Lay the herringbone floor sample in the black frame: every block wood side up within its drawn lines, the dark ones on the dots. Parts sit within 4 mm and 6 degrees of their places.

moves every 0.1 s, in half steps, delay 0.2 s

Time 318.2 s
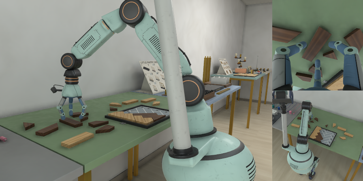C510 R425574494498600497563503577070t500457647i537521647m463522646e496462479

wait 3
R504506500500502500500
R506510499
R506514499
R504516498
R502518498
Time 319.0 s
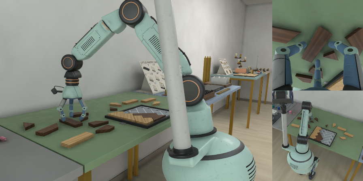C510 R426576494498600498564503577070t500457647i537521647m463522646e495462479

R500514500
R500510500t500504499i495497499m505497499
Rt500505500i496498500m504498500
R500502500i496498500m504498500
Rt500504501i496498501m503498501
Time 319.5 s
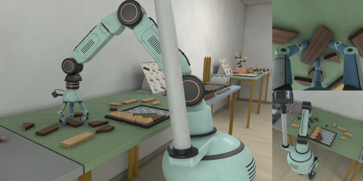C510 R426579494498600497564503577066t500459646i535520646m465521646e494463480

Rt500504500i496498500m504498500
Rt500505500i496498500m504497500
Rt500501500i499499500m504497500
Ri500499500m504497500
Rt500502500i499498500m501499500
Rt500507498i494496498m504497498
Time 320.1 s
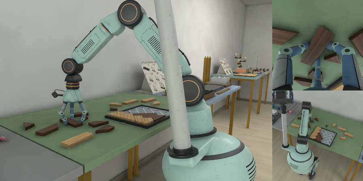C510 R426580494498600497564503577056t500463647i530519647m470518647e494463480

Rt500510497i490494497m508495497
R500498500t500511496i489493496m510493496
R500488500t500510497
R502476502t500511498i494493498m506492498
R508466503500498500500t500510498i496493499
R519462510500494500500
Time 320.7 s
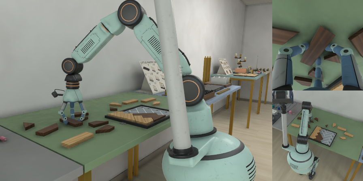C510 R426579494498600497564503577047t500465646i524517645m476517645e494463480

R547472525500486500500t500511497i498492498m503493498
R575488540502476500500
R598494554502468498500
R613498560502464498500i494494498m505494498
R619500564498462496500
